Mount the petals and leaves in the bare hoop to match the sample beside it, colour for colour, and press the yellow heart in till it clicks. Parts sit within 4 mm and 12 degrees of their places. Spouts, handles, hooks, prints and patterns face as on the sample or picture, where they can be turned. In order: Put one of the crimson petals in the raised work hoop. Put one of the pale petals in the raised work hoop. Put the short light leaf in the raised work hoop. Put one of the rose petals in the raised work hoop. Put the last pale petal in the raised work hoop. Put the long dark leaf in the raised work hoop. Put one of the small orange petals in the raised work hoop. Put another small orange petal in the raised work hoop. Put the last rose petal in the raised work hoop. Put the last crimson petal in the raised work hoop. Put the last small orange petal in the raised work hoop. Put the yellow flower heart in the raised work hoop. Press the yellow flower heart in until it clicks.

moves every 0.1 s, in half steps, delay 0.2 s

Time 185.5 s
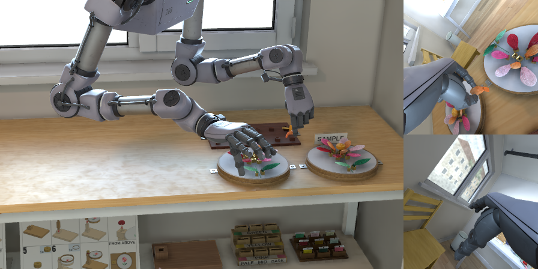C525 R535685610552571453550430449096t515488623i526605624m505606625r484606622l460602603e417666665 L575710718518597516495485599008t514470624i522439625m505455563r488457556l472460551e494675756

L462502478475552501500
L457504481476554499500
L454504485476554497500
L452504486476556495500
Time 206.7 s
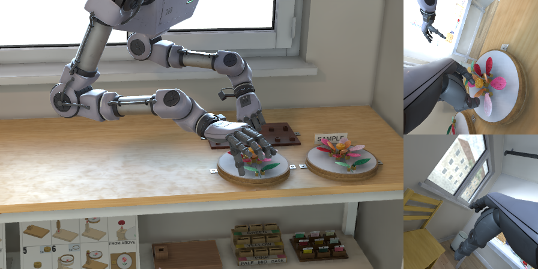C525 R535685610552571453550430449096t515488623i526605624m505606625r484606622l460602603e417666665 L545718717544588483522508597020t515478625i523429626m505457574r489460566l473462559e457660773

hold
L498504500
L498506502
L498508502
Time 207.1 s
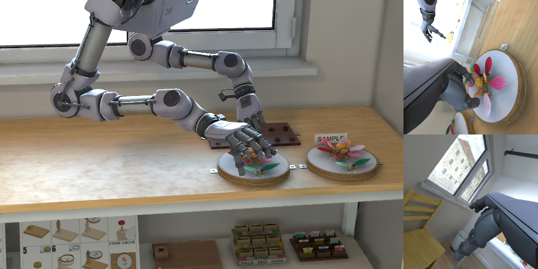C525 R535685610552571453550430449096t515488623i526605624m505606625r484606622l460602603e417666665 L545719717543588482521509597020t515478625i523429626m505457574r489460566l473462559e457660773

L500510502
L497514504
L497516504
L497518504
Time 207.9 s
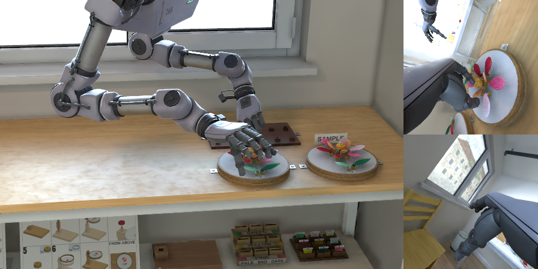C525 R535685610552571453550430449096t515488623i526605624m505606625r484606622l460602603e417666665 L545719717544588481521511597020t515478625i523429625m505457574r489460566l473462559e458660775

hold
L497514504504502501500i500501502
L497506504503502507500
L499494504504500513500
L499478504502500521500
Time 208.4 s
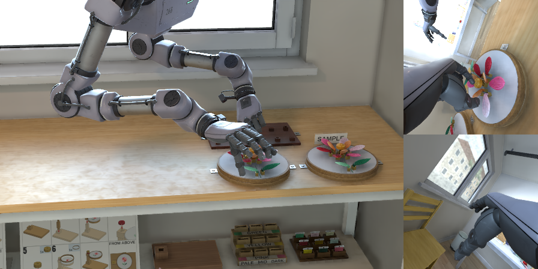C525 R535685610552571453550430449096t515488623i526605624m505606625r484606622l460602603e417666665 L545719717543588480522511597019t515478625i523430625m505457574r489460566l473462559e458660775

L504462501499500524500
L508454502496500528500
L506454499496500530500
L504456499496500530500
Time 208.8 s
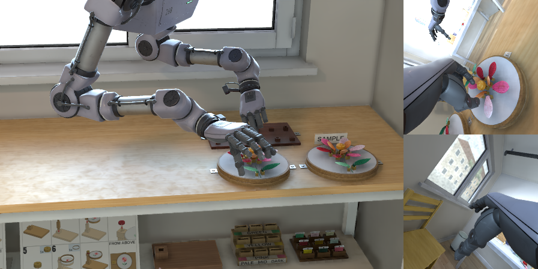C525 R535684610552571453550430449096t515488623i526605624m505606625r484606622l460602603e417666665 L545714718529594480520514597019t515478625i523430626m505457574r489460566l473462559e463662779

L504456499496500530500
L504456499496500528500
L504462501497500524500
L502474498496500518500
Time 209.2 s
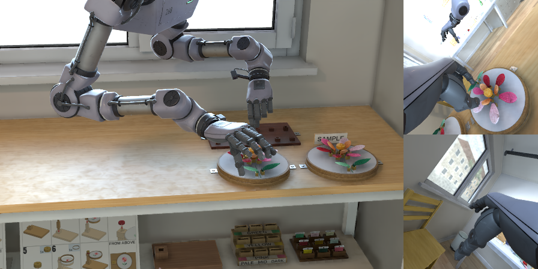C525 R535684610552571453550430449096t515488623i526605624m505606625r484606622l460602603e417666665 L545705717509597478516520597019t515478625i523430626m505457574r489460566l473462559e475663788

L502484500498500512500
hold
hold
hold
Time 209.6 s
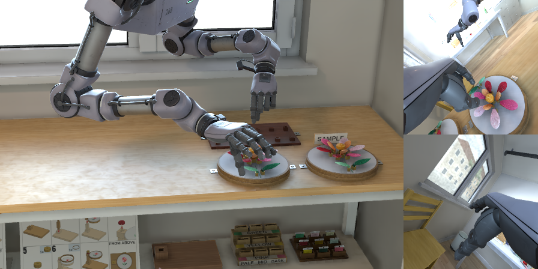C525 R535684610552571453550430449096t515488623i526605624m505606625r484606622l460602603e417666665 L545700717498597477513523596019t515478625i523430626m505457574r489460566l473462559e484662795

hold
hold
hold
hold
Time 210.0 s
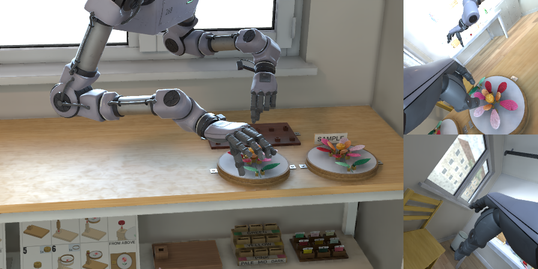C525 R535684610552571453550430449096t515488623i526605624m505606625r484606622l460602603e417666665 L545700717498597476513524596019t515478625i523430626m505457574r489460566l473462559e485662796

hold
hold
hold
hold
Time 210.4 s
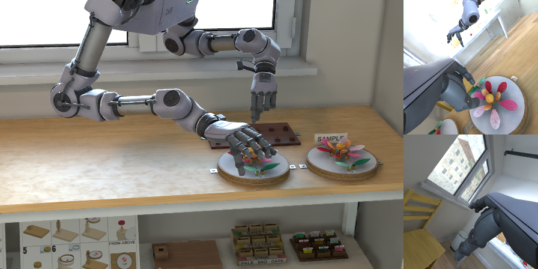C525 R535685610552571453550430449096t515488623i526605624m505606625r484606622l460602603e417666665 L545700717498597476513524596019t515478625i523430626m505457574r489460566l473462559e485662796

done
